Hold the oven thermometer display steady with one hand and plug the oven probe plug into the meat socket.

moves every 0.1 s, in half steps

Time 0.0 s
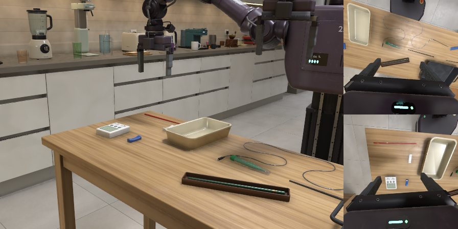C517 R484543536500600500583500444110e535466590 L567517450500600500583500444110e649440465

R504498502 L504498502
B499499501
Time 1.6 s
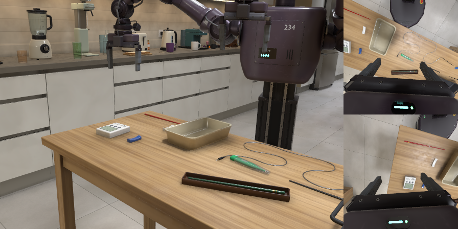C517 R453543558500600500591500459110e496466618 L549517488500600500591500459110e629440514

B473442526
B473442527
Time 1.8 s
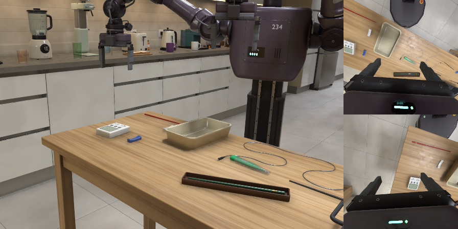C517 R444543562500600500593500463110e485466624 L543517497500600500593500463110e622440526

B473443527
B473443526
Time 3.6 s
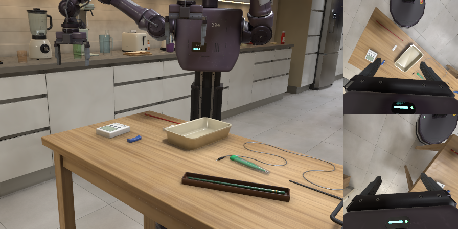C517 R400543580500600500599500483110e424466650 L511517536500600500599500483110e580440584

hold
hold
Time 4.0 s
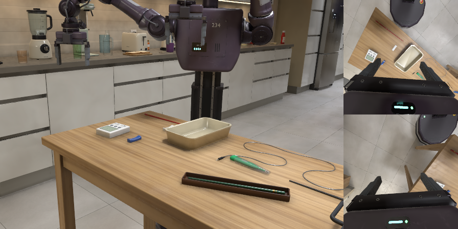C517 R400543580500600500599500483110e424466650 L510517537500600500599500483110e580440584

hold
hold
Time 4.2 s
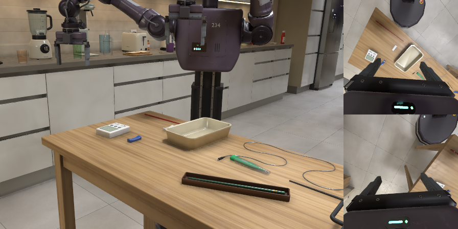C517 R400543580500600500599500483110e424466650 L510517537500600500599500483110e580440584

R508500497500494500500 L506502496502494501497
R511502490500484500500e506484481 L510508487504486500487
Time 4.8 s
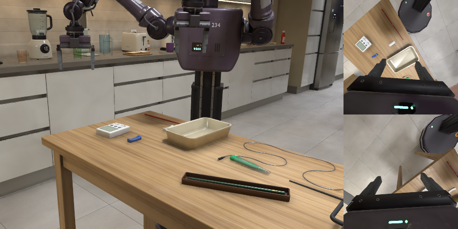C517 R408547569499600503597500523110e428458640 L516524525497599510598501521074e580445575

R548522436504426502500 L532546427517430505500
R549522434504424502500 L531548426516428507480
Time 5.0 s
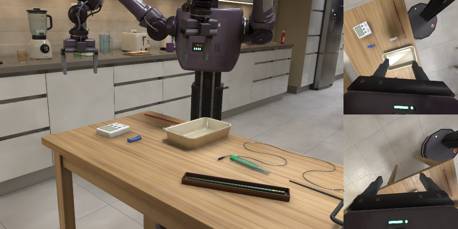C517 R413549562497600505587500550104e429456632 L519530516492598515588500547058e582450567

R551524435504424502500e507502424 L528550427513428510500
R551526435503424503496e497518427 L531552426512428512480
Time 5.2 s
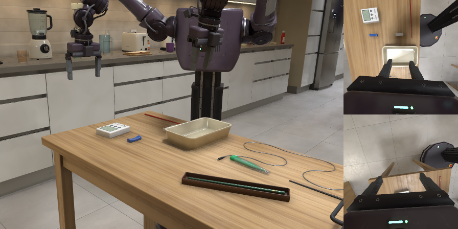C517 R418553554495600506568499573100e431456624 L522536507483597517572500569040e586457560

R547526433502424505500e496526430 L528554427511428514500
R547528433502424505500e500526430 L526558426511428516486
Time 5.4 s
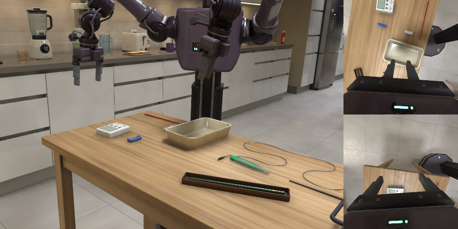C517 R422555548492600505550500586100e430458617 L524540501476596516556500583030e591464553

R546530435500424504500e504528432 L526560426507428518500
R547532433500424504500e502534435 L526564426503428519500
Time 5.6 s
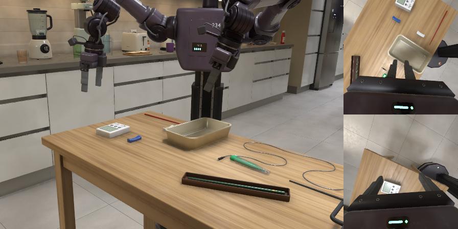C517 R428560539489599502516500599100e431461610 L528549490464593509524500597019e598472548

R548534436499424506500e504538436 L524566430501428518500
R546536435498424505500e509534440 L521568433500428520500
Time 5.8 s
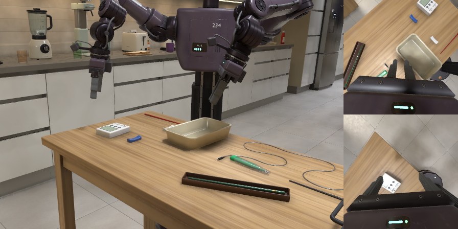C517 R434564532486599499486499599100e431465603 L530557482457590499497500600019e606480545

R544540436498424505500e514528443 L519574436496428520500
R542546440498424505500e520524445 L519578443494430519500
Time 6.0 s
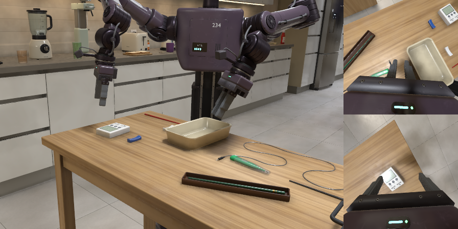C517 R437567526485599495465499594100e432468597 L532564477453588489476500597019e613488544

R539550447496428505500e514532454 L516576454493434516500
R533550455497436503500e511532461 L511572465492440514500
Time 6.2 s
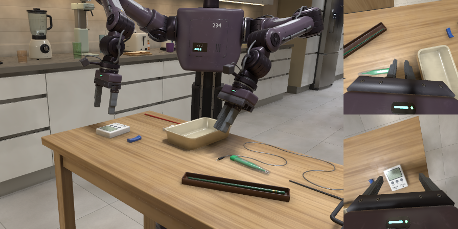C517 R442575519486598489436499577100e434471593 L535575470453584472447499585019e617496544

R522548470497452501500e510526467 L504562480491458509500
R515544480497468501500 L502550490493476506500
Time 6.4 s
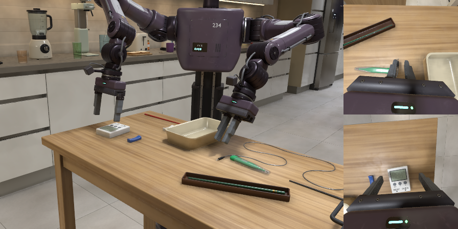C517 R445580515488598487424499565100e435474589 L535582468455582463436499577019e619501544

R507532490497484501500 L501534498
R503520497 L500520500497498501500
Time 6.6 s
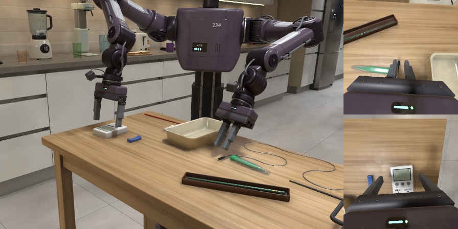C517 R445583514488598485421499561100e436476587 L535585467456581461434500575019e619504544

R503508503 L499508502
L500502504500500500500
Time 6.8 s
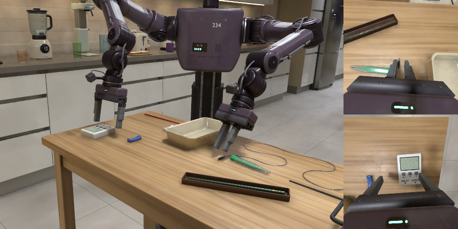C517 R445584514488598485421500561100e436476587 L535586467456581461434500575019e619505543

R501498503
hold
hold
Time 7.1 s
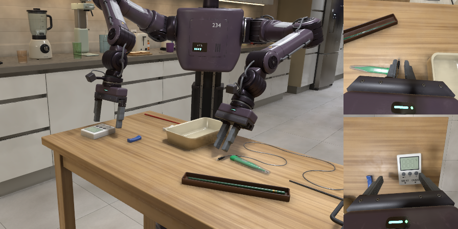C517 R445584514488598485421500562100e436476587 L535586467456581461434500575019e619505543

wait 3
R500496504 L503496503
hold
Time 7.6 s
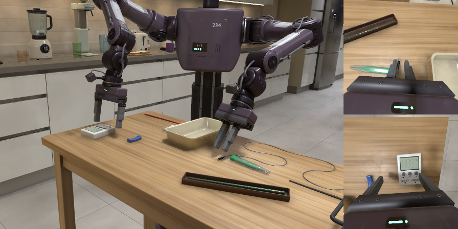C517 R445584514488598485421500562100e436476587 L535586467456581461434500575019e619505543

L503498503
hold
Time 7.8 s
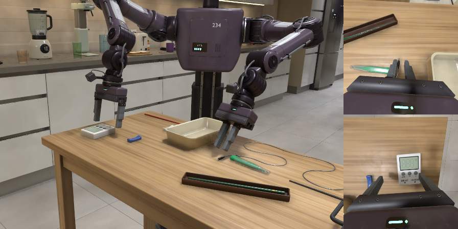C517 R445584515488598485421500562100e435476587 L535586468456581461434500575019e619505544

hold
R488498497
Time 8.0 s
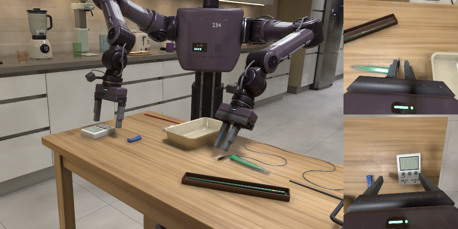C517 R445584514488598485421500562100e435476587 L535586468456581461434500575019e619505544

R473498492 L504500500
R457502488500502500500 L505504498
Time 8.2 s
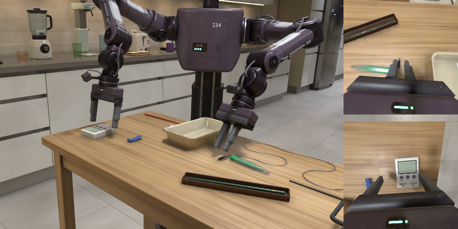C517 R442584513488598485421500562100e435476587 L536586467456581461434500575019e619505544

R447504485 L504506500
R459506488 L502506501
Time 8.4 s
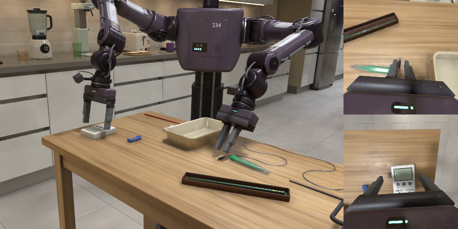C517 R436585511488598486422500562100e435478587 L536587467456581461434500575019e619505544

R478508495
R492506499
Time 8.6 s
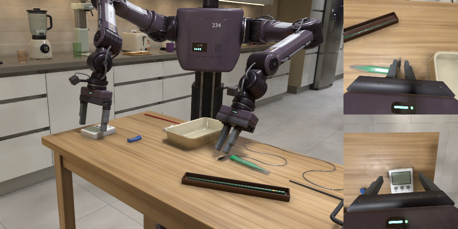C517 R433586510488598486422500562100e435479586 L536587467456581461434500575019e619506543

hold
hold
hold
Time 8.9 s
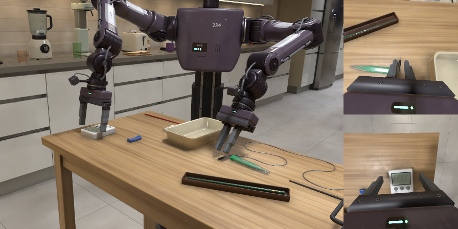C517 R433586510488598485422500562100e435479586 L536587467456581461434500575019e619506544

R501500503 L502502501500498500500
R501504503 L502506501
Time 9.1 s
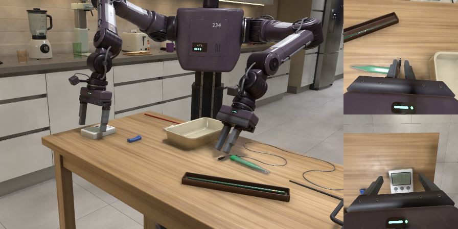C517 R433586510488598485422500562100e435479586 L536587467456581461433500574019e619506543

R501508503 L502508501
R501510503497500501500 L502508501498500499500
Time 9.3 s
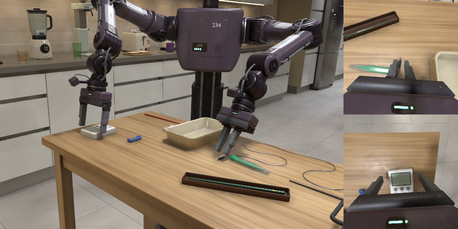C517 R433587510488598485422500562100e435479586 L536588467456581461433500574019e618506543

R501510503 L501508503
R501510503 L501510503
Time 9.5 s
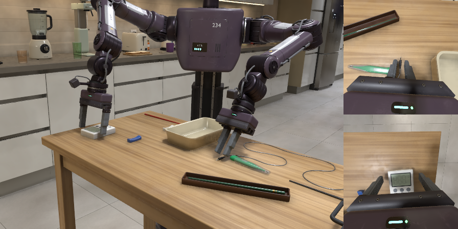C517 R433589510488598484422500562100e435480586 L536589467457581460433500574019e618507543

R502508501 L503510503
R502508501 L503508503
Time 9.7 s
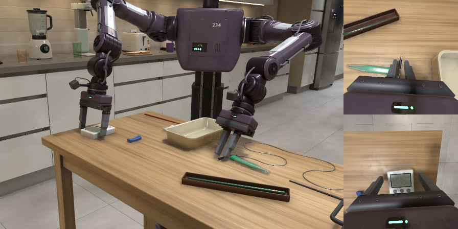C517 R433590510488598484422500562100e435481585 L536591467457581460433500574019e618507543

R501506503 L502506501
R501504503 L502504501
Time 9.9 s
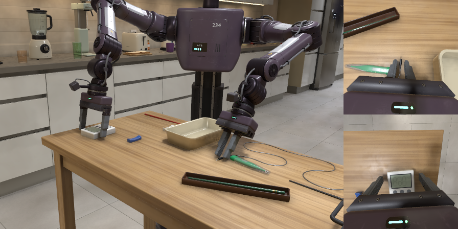C517 R433591510488598484422500562100e435481585 L536592467457581460433500574019e618508543

R501502503 L501502503
hold
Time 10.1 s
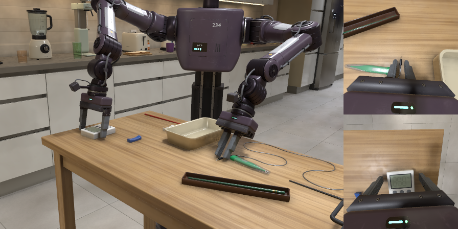C517 R433591510488598484422500562100e435481585 L536592467456581460433500574019e618508543

hold
R502498501500500500460 L501502503501500498481
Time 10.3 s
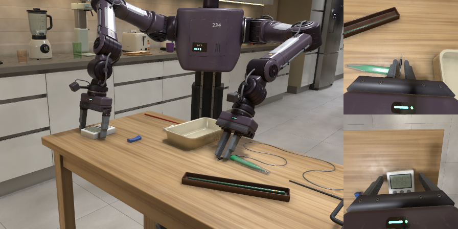C517 R433592510488598484422500562100e435481585 L536592467456581460433500574019e618508543

R502498501500502500460
R501498503500502500460
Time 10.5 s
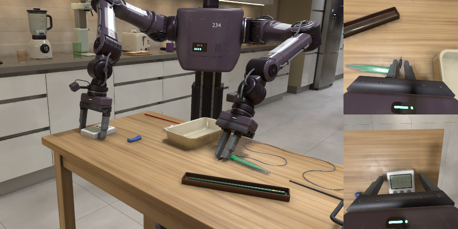C517 R433592510488598485422500563100e435482585 L536592467457581460433501574019e618508543

R501498503500500500500
hold
hold
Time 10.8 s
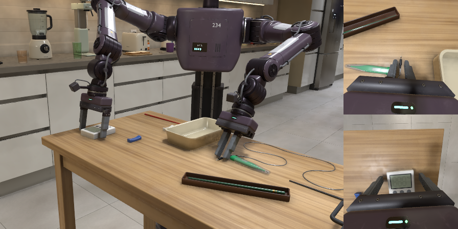C517 R433592510488598485422500563100e435482585 L536592467457581460433501574019e618508543

hold
hold
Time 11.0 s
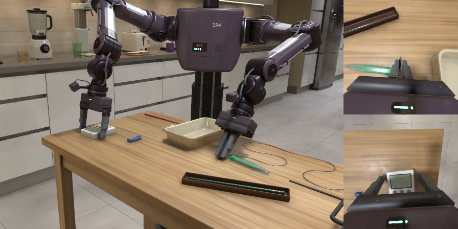C517 R433591510488598485422500563092e435481585 L536592467457581461433500574006e617508543

R502498501500500500460 L504502500500498500500
R502498501500500500460
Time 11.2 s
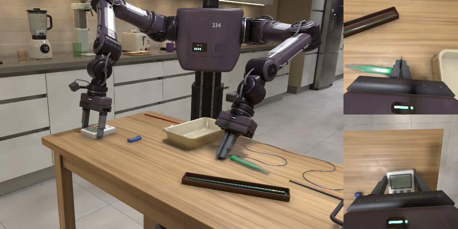C517 R433591510488598485422500563071e435481585 L536592467457581460433500574006e617508543

R502500501500500500490
R502500501500500500490
R501500503500500500490 L502500501
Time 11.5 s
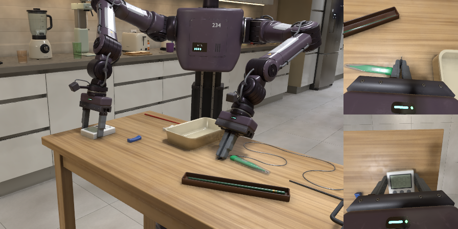C517 R433591510488598484422500563071e435482585 L536592467457581460433500574006e618508543

L502494501
L501482503
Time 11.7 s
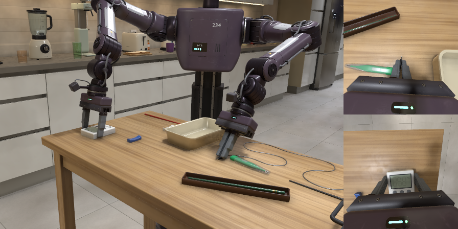C517 R433591510488598484422500563071e435481585 L536591467457581460432500574006e617508543

L494460508
L487442514
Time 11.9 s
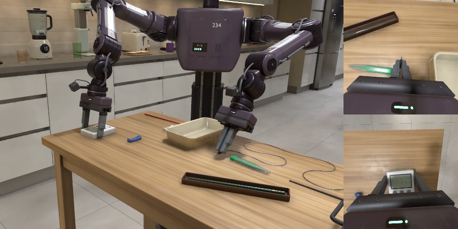C517 R433591510488598484422500563071e435481585 L535586468457581460432500574006e618506543

L476430524501498503500
L462424536503498503500
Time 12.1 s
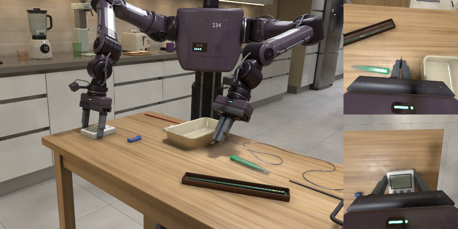C517 R433591510488598484422500563071e435481585 L533580470457581460432500573006e619503544

L447430546505498504500
L436442557505496504500
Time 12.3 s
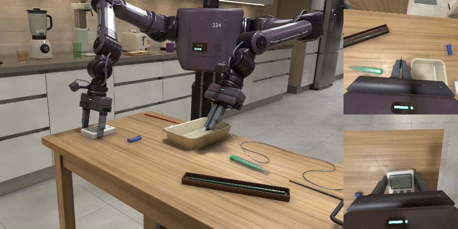C517 R433591510488598484422500563071e435481585 L525571476456581461431497572006e618499544

L430454563505496504500e466476494
L426462563505496504500
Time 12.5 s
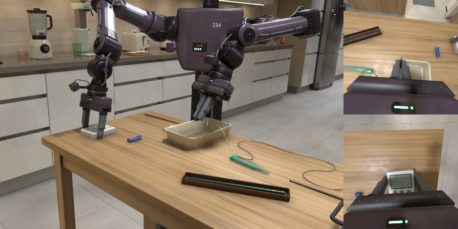C517 R433591510488598484422500563071e435481585 L517566483455581462430495571006e615497543

L425472565505496504500
L424480567505496504500
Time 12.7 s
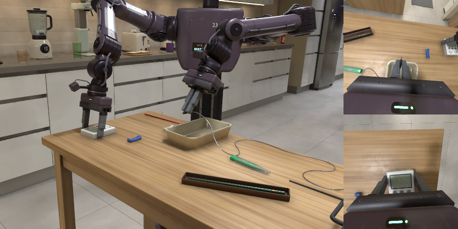C517 R433591510488598484422500563071e435481585 L508564490454581463429492570006e611495542

L424486569503498503500
L422492568503498503500
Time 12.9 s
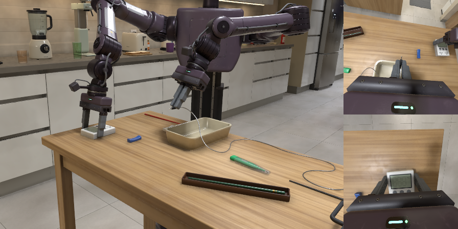C517 R433591510488598484422500563071e435481585 L500562497454580463428491569006e605495542

L422500568505496504500
L422508568505496504500
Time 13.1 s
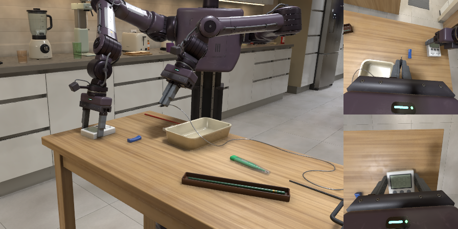C517 R433591510488598484422500563071e435481585 L491563504453581464427488568006e598495541

L423514566504496506500
L423518564504496506500
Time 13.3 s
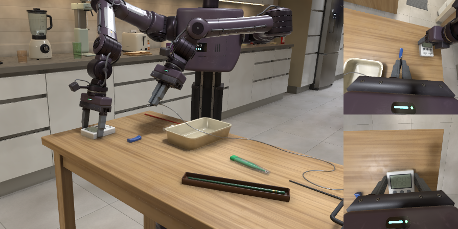C517 R433591510488598484422500563071e435481585 L484564510452580464427486567006e591497541

L426526563504496506500
L427534562504496506500
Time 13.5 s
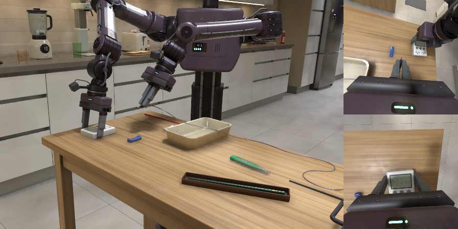C517 R433591510488598484422500563071e435481585 L473568518451580465426483565006e583499542

L428544558506496507500e427526516
L431552552506494507500e429530521
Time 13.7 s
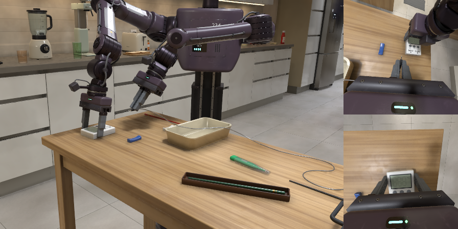C517 R433591510488598484422500563071e435482585 L467572523450580466425481564006e575502544

L440558541506494507500e441542520
L452560529504496506500e450544524
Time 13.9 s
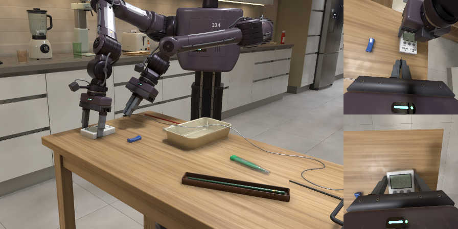C517 R433591510488598484422500563071e435481585 L459579528449579466424477561006e568506546

L467554516e460538522
L478544506e470532518
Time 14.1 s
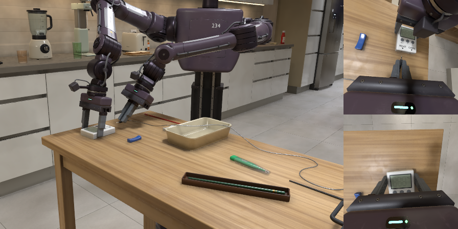C517 R433591510488598484422500563071e435482585 L455585530448579466424476561006e564511548

L486528496
L492516494
